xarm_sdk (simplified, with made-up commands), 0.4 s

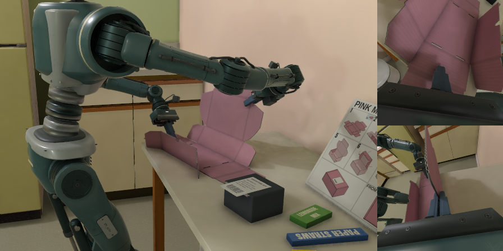R 577 -128 981, -14 82 -56, 98 3 -20, 2. L 431 149 798, 3 -69 -72, -96 -22 18, 0. Base. Camera -373 -1259 1320, 51 82 -28, 85 -53 1
right.set_servo_cartesian([577.1, -127.8, 981.0, -160.1, -53.5, 75.5])
right.set_gripper_position(18)
left.set_servo_cartesian([430.5, 149.3, 798.2, 166.3, -42.2, -68.0])
left.set_gripper_position(0)
base.move(0.0, 0.0, 0.0)

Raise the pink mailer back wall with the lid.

right.set_servo_cartesian([511.2, -131.1, 988.3, -187.0, -55.2, 97.8])
right.set_gripper_position(0)
left.set_servo_cartesian([429.7, 150.0, 788.7, 166.6, -41.0, -68.1])
left.set_gripper_position(6)
